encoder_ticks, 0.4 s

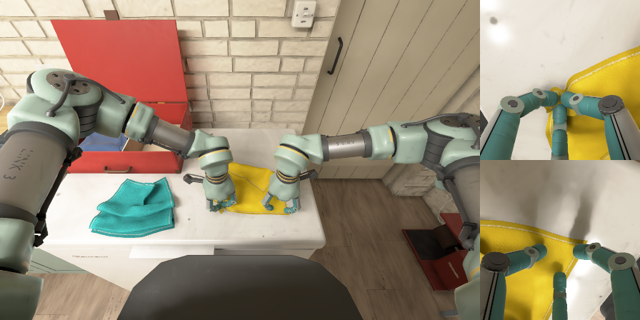R joints 84 31 -108 111 -128 86 67, 434 -125 20, 0 0 -100, -98 18 0, 38, tips 0 -27 147, 23 14 146, -24 13 147. L joints 95 16 -125 105 -112 66 91, 440 60 12, 0 0 -100, 94 34 0, 3, tips 0 10 143, 9 -6 143, -6 -4 142. Torso joints 417. Base. Head 0 48. Camera 105 -1 600, 67 0 -75, 0 -100 0
3005,2401,821,3306,593,3030,2815,38,0,-27,147,23,14,146,-24,13,147,3129,2225,627,3237,770,2797,3080,3,0,10,143,9,-6,143,-6,-4,142,417,0,0,2048,2048,2595

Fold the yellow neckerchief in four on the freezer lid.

2990,2398,817,3293,585,3019,2815,39,0,-28,147,23,14,146,-24,13,147,3125,2225,626,3234,771,2796,3078,13,0,-8,133,-16,9,123,15,9,124,417,0,0,2048,2048,2595
